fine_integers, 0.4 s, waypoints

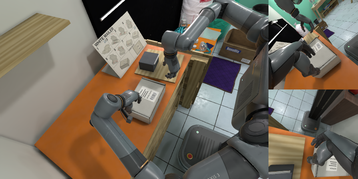R 476 -101 1015, 52 -24 -82, -76 32 -57, 45, tips 16 16 123, 26 77 125, 6 78 125, -15 78 121. L 535 204 1022, 5 -5 -100, 8 100 -5, 50, tips 17 -13 123, 27 -80 125, 6 -80 125, -16 -80 121. Camera 290 452 1641, 38 -44 -81, -86 -48 -14
47582,-10055,101498,-14986,22828,-7216,4453,1647,1644,12340,2629,7715,12472,560,7778,12467,-1533,7770,12136,53520,20412,102185,1168,30826,-806,5022,1714,-1326,12316,2654,-7968,12454,560,-8027,12475,-1554,-7983,12052

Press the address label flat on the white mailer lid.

50297,-15868,102369,-14500,24292,-6864,4481,1663,1656,12342,2590,7708,12470,560,7700,12473,-1553,7787,12140,54851,24835,103353,1144,30836,-738,5008,1722,-1296,12331,2642,-7982,12453,560,-8000,12470,-1547,-8003,12055
